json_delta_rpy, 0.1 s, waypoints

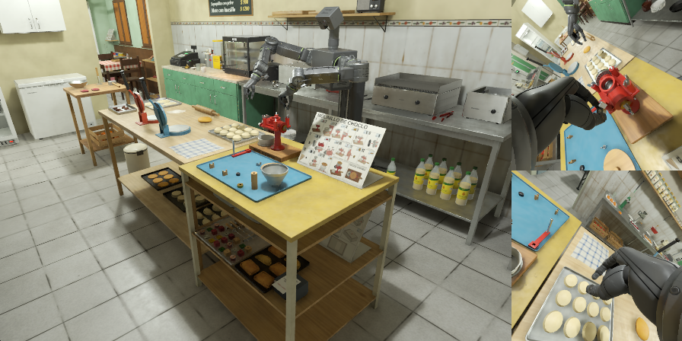R 568 -117 280, 0 1 -100, 99 17 0, 5, tips 13 27 105, 13 52 105, 6 37 62, -8 34 55, -18 33 50. L 487 288 300, -1 -1 -100, -33 94 0, 2, tips 13 -29 104, 13 -50 105, 6 -38 53, -8 -35 48, -18 -35 43. Base. Camera 1210 1940 765, -28 -86 -42, -95 32 -3

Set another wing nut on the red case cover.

{"right": {"position": {"x": -0.2, "y": 0.1, "z": 0.4}, "rotation": {"roll": 0.1, "pitch": 0.0, "yaw": -0.5}, "thumb": {"thumb_x": 0.0, "thumb_y": -0.1, "thumb_z": 0.0}, "index": {"index_x": -0.1, "index_y": 0.2, "index_z": 0.0}, "middle": {"middle_x": 0.0, "middle_y": 0.0, "middle_z": 0.1}, "ring": {"ring_x": -0.1, "ring_y": 0.2, "ring_z": -0.4}, "little": {"little_x": 0.4, "little_y": 0.1, "little_z": -0.5}}, "left": {"position": {"x": -3.5, "y": -72.7, "z": -20.0}, "rotation": {"roll": -0.4, "pitch": 0.2, "yaw": -20.1}, "grip": 0.00, "thumb": {"thumb_x": 0.9, "thumb_y": -12.7, "thumb_z": -4.1}, "index": {"index_x": 2.0, "index_y": 14.0, "index_z": -5.1}, "middle": {"middle_x": 0.0, "middle_y": 0.0, "middle_z": -0.1}, "ring": {"ring_x": -0.1, "ring_y": 0.7, "ring_z": 0.7}, "little": {"little_x": 0.4, "little_y": 0.5, "little_z": 0.4}}, "base": {"forward": 0.0, "left": -0.8, "turn_left": 0.0}}
